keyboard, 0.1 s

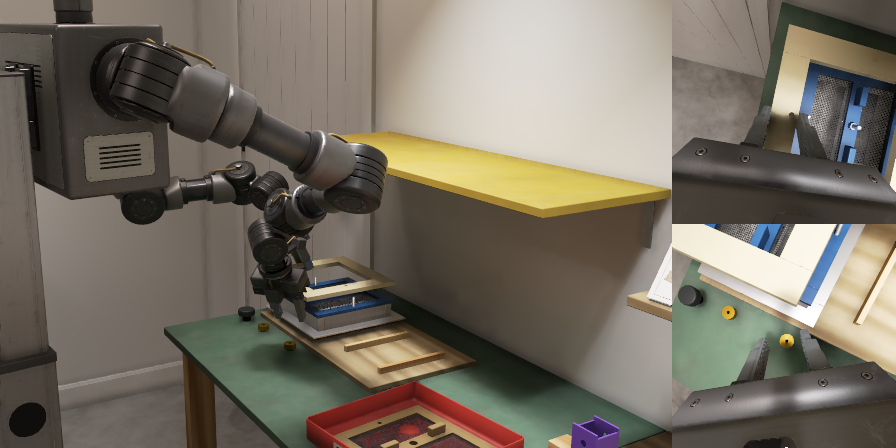R -99 613 1675, 17 89 43, 93 -1 -37, 44. L -79 578 1940, 37 90 23, 51 1 -86, 36. Base. Camera 1456, 0 24 97, 100 0 0

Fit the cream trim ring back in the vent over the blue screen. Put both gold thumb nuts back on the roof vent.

R> f8 q2 L> d4 f1 s7 x36
